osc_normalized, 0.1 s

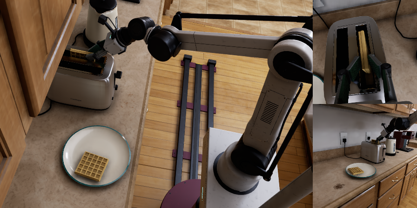R 687 -241 209, 70 1 -71, 2 -100 0, 17. Camera 466 615 1130, -5 -60 -80, -98 -13 16

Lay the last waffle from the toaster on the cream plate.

[0.000, 0.000, 0.000, 0.000, 0.000, 0.000, 0.79]
